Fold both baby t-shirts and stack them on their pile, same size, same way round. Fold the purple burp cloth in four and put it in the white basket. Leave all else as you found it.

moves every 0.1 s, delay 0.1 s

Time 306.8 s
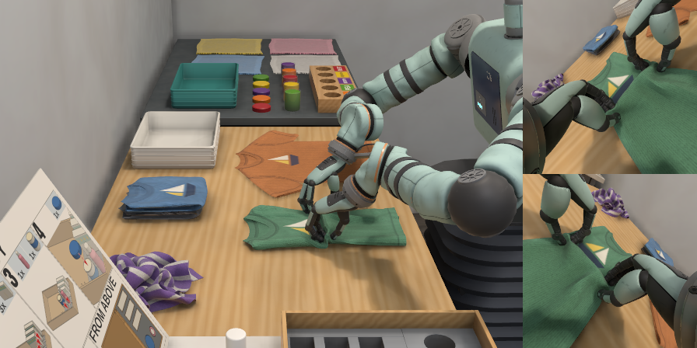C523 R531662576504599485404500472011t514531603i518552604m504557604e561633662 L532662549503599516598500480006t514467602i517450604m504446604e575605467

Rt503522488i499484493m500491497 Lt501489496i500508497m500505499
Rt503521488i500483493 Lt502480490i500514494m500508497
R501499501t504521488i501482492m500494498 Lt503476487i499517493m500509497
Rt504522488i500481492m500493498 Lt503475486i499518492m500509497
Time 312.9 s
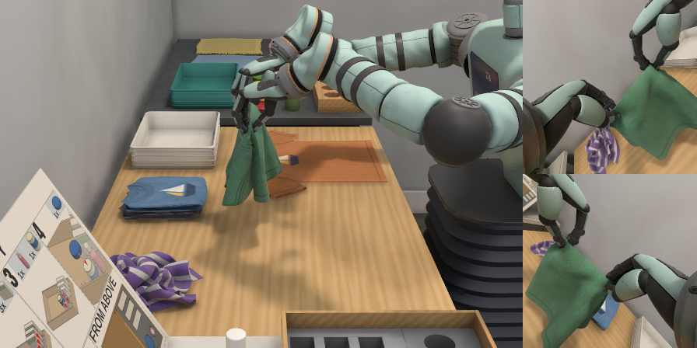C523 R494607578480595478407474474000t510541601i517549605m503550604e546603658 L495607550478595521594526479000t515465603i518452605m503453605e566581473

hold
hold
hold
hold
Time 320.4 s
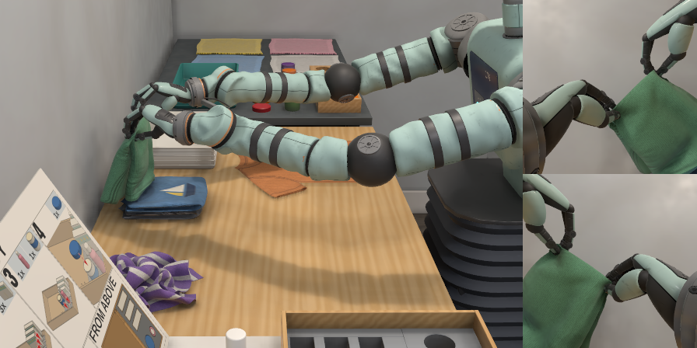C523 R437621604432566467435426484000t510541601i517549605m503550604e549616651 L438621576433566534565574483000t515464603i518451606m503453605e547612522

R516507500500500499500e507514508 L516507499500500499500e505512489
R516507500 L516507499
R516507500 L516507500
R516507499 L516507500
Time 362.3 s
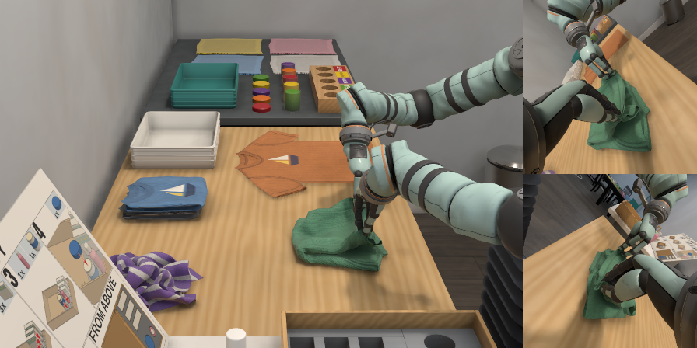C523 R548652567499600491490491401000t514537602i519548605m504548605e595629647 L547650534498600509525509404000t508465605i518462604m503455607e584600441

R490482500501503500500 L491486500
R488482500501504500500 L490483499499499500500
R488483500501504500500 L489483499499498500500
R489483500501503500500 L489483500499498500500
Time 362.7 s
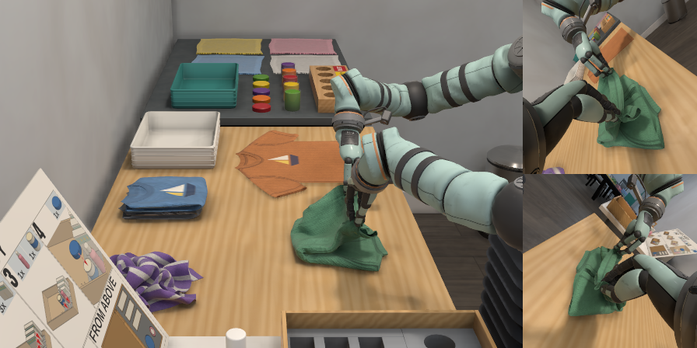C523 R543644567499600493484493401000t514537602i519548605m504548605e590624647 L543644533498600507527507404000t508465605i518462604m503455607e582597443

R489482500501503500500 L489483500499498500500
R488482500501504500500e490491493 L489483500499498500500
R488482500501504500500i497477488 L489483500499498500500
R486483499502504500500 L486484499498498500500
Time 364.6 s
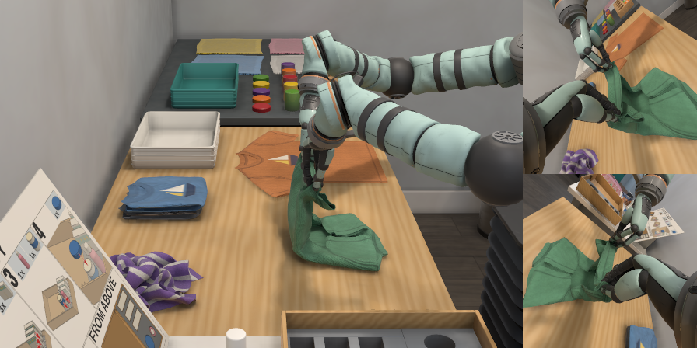C523 R524627567500600500468500405000t513537602i519548605m504548605e578608638 L524627533500600500537500407000t508464605i518462604m503454607e575586453

B522499500
R496501500500500499500 B530499500
B528499501
B517499500
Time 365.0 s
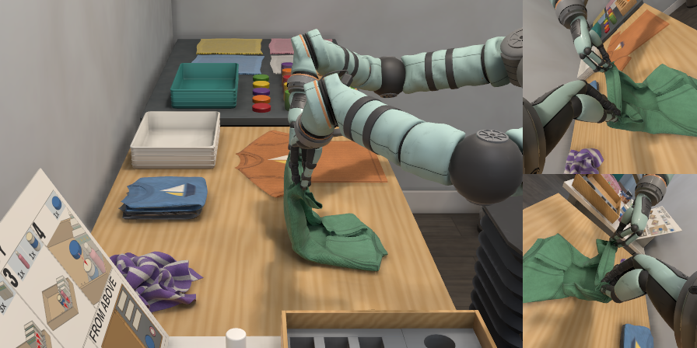C523 R516627568500600500468500405000t513537602i519548605m504548605e569608638 L516627533500600500537500407000t508464605i518462604m503454607e567586453

hold
hold
hold
R500500499
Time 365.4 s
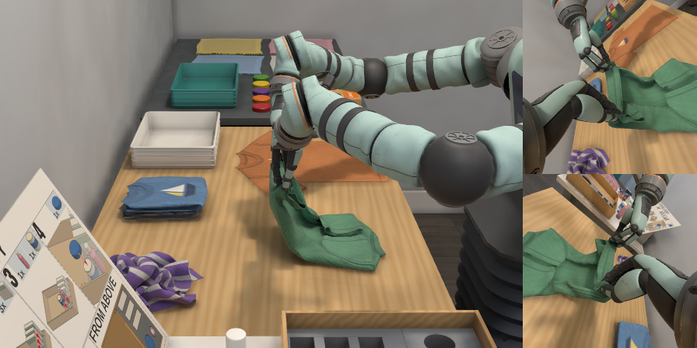C523 R511627568500600500468500405000t513537602i519548605m504548605e565608639 L511627533500600500537500407000t508464605i518462604m503454607e563585453

hold
hold
hold
hold
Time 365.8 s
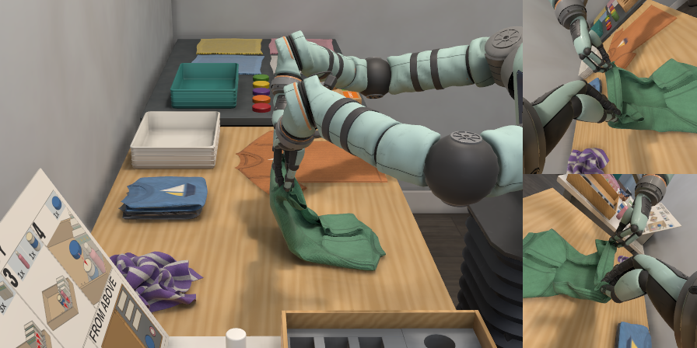C523 R511628568501600500468500405000t513537602i519548605m504548605e565608638 L511628533500600500537500407000t508464605i518462604m503454607e563586453

hold
hold
hold
hold
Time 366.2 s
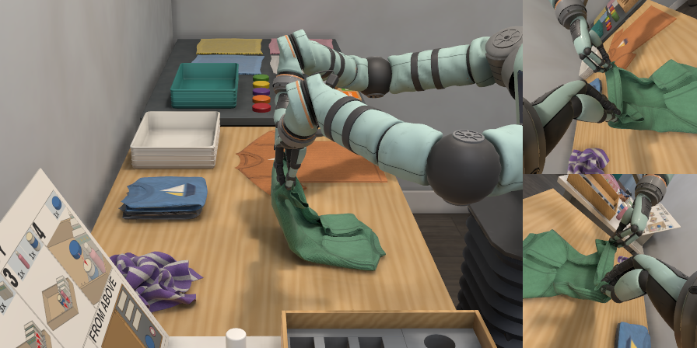C523 R512627568500600500468500405000t513537602i519548605m504548605e565608639 L512627533500600500537500407000t508464605i518462604m503454607e563586453

hold
hold
R495501499500502500500 L495501499500498500500
R487506497500504500500 L487505498500496500500
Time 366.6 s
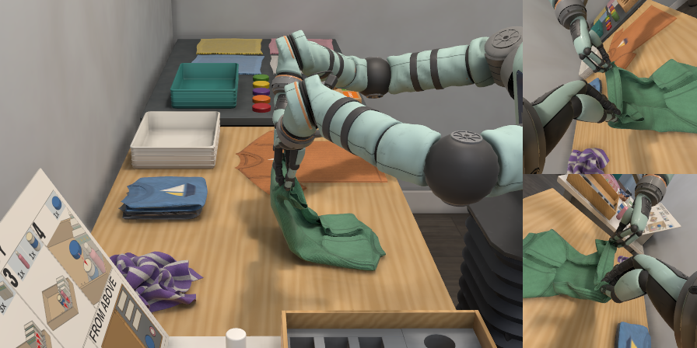C523 R511627568500600500468500405000t513537602i519548605m504548605e565608639 L511627533500600500537500407000t508464605i518462604m503454607e563586453

R484508496500504500500 L484508497500496500500
R484507497500505501500 L484508497500495500500
R485506497500505501500 L485507497500495501500
R486507497500505501500 L486507498500496501500
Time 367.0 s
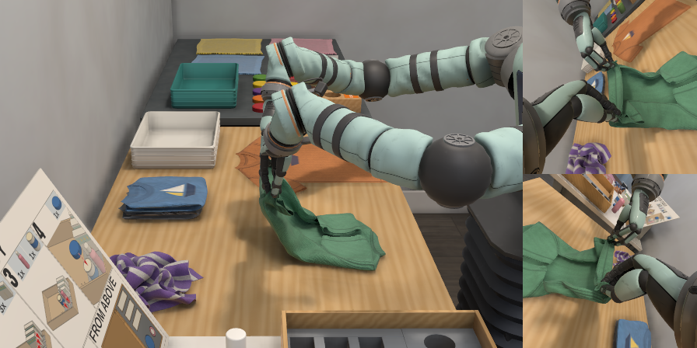C523 R504631566500600500462500407000t513537602i519548605m504548605e563609634 L504631532501600500543500410000t508464605i518462604m503454607e561588456

R486509498500504501500 L486509498500496501500
R486512499500503500500 L485512499500497500500
R486513499500504500500 L485513499500498500500
R485513499500504501500 L486513500500498501500
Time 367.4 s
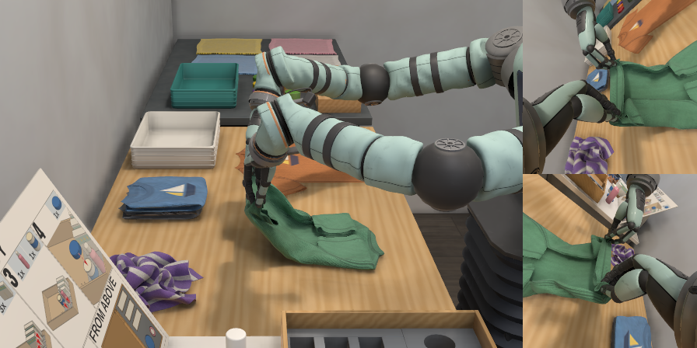C523 R498635565500600500457500410000t513536602i519548605m504548605e562610630 L497635531500600500548500412000t508464605i518462604m503454607e560591460

R486513499500503501500 L486513500500497501500
R487513499500504501500 L486513499
R486513499500504501500 L486512499500498501500
R486512499500503500500 L487512500500497501500
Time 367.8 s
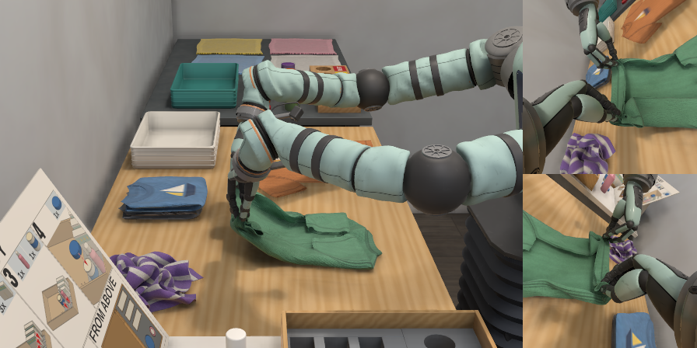C523 R491642565500600500452500412000t513536602i519548605m504548605e561611625 L490642531500600500550500414000t508464605i518462604m503454607e558595465

R488512499500504500500 L488512500500497500500
R490512499500504501500 L489513499500497500500
R490513500501504501500 L490513499
R491512499500504500500 L491512499499498501500t510462478
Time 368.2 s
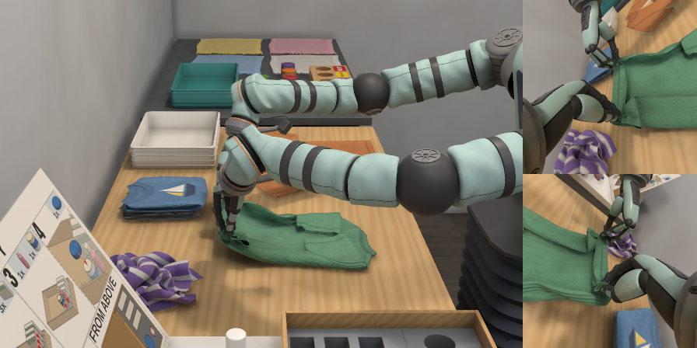C523 R484648565500600500447500415000t513536602i519548605m504548605e560612619 L484648531501600500554500416000t508464605i518462604m503454607e557599471

R491512499500504501500 L491512499499497501500
R491512499500504501500 L491512499500497501500
R492511500 L492511500
R493510500m500488494 L493510500
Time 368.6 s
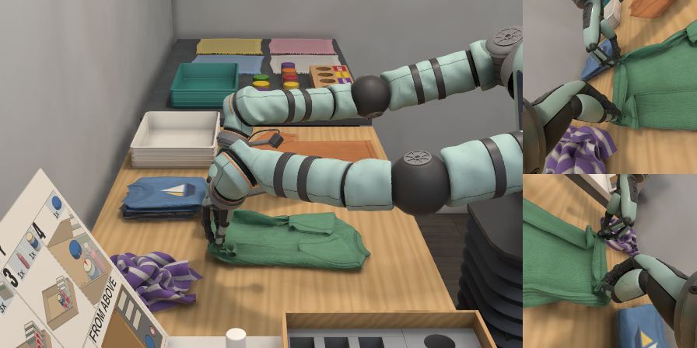C523 R479655564500600500442500418000t513536602i519548605m504548605e559611612 L479655531500600500556500417000t508464605i518462604m503454607e556602478

R494508499 L494509500
R496508500 L496508500
R500504500 L500504500
hold
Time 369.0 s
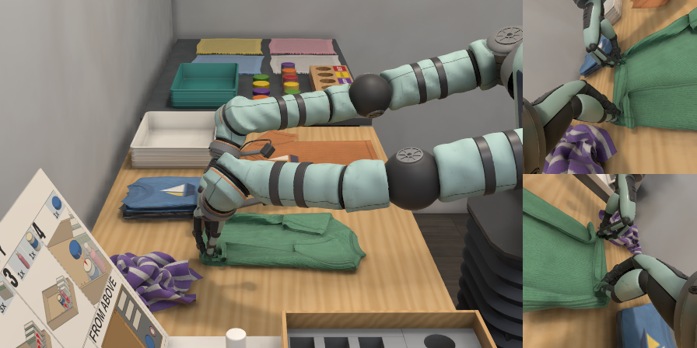C523 R476660564500600499442500419000t513536602i519548605m505549605e558607603 L475660531500600500557500418000t508464605i518462604m503454607e556604487

L503499500
hold
hold
hold
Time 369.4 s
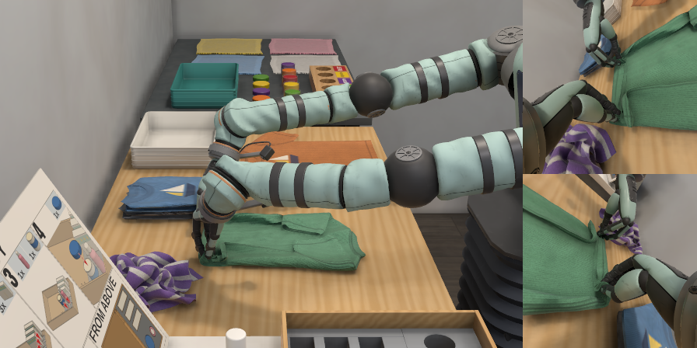C523 R475660564500600500442500419000t513536602i519548605m505549605e557607602 L475660531500600500557500418000t508464605i518462604m503454607e556604489

hold
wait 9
R501494501499505501500 L501494500501495501500
R498489501498510502500 L498489499502490502500
R498487501498511502500 L498488499502489502500
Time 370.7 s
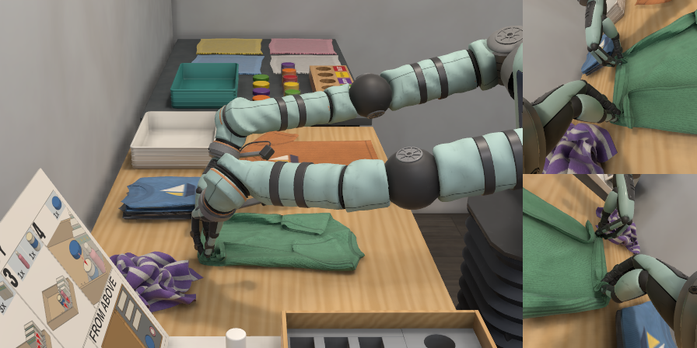C523 R475659564499600499438498422000t513536602i519548605m505549605e558608604 L474659531499600501561501421000t508464605i518462604m503454607e556604487

R499488500497510502500 L498488500503490502500t510463479
R500492500498507502500t503520490i498483492m499492496 L499492500502493502500t508472486i498513492m501511493
R500497500t501505498i499494497m499497498 L500496500t506487495i499504498m500507496
R500498501t500488502i500507500m499507500 L500498499t505504499i500490501m500498498
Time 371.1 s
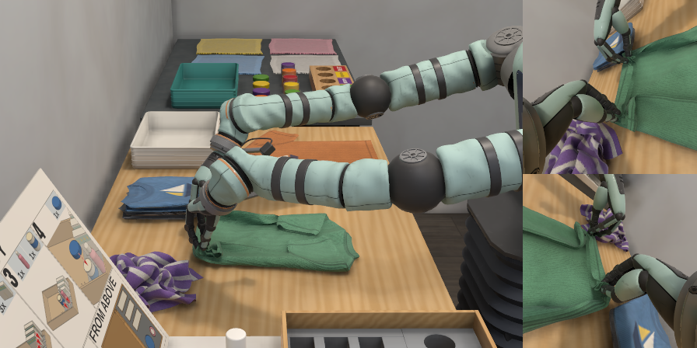C523 R473656564496600496429495430000t512536602i517548605m504549605e558610610 L473656531496600503570505429000t508464605i518461604m504453607e556603482

R500498501t501491502i501503500m499502500 L500498500t506502500i500494501m500503498
R500497500499500501500t500485502i500509500m499508500 L500497500501500501500t507507500i500488501m501497498
R501495500t500486501i500511500m500510500 L501495500t506512499i500484500m500490498
R502492500499500502500i500510500m500510500 L502492499502500502500t504519498i499478498m500485499
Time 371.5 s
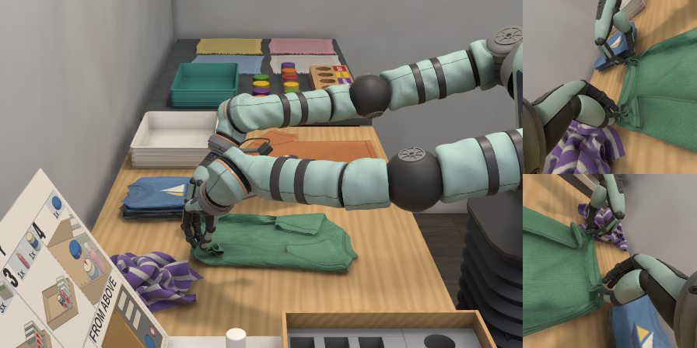C523 R472655564495600495429494430017t513524604i518554605m503554605e558610608 L471655531496600504570506429005t513469605i518452605m504453605e555603483

R502489500498500502500 L502489500t500514500i500486500m500487501
R502488501498500502500 L502488500502500502500t498507500i500495500
R503487501 L502487500
R507485501499501501500 L507485499501499501500m500499500e500491490
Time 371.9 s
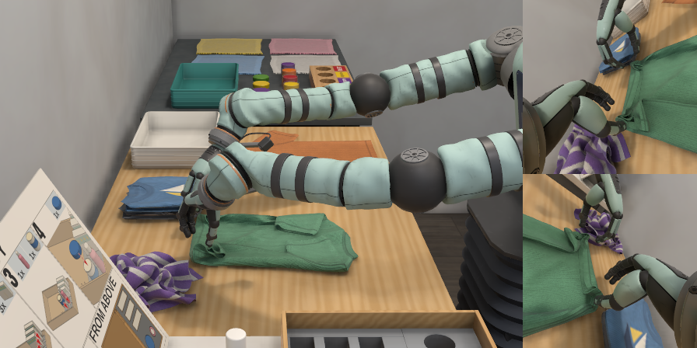C523 R471652564493600493429490430034t513516605i518562605m503563605e558610611 L471652531493600507570510429035t514484604i517436605m504438605e556602480

R511483500499502501500 L512482500500497500500e501487482
R514481500500503500500 L514481500500496500500t500500501e501487482
R517482501500504499500t500504500i500498500m500498500 L516482500500496500500t500498501i500502501m500503500
R525487501501505499500t500506500i500496500m500495500 L525486501499496499500t500496501i500504501m500505500
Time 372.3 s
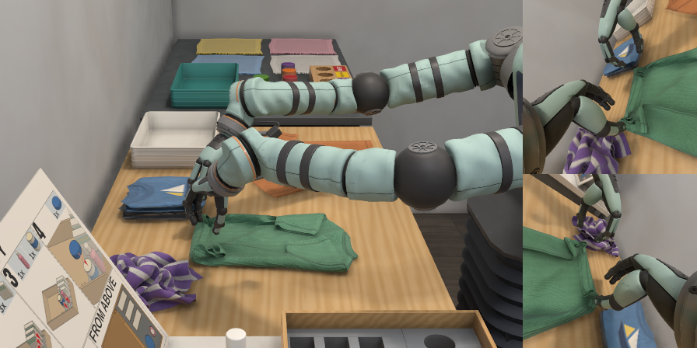C523 R476645564492599493426489433034t513516605i518562605m503563605e559611618 L475645531492599507573510432035t513484604i518437605m504438605e556597472

R534493501501506498500t500506500i500496500 L535493502499494497500t500495500i500504500m500505500
R539496502502507497500t500504500i500496500m500495500 L540495503498493497500t500494500i500506500m500504500
R540496502502507496500t500503499i500498500m500499500e508501522 L540496503498494497500t500494498i500504499
R540496501502506496500t501513496i500492498m500496499 L540497502498494496500t501485496i500510498m500505499
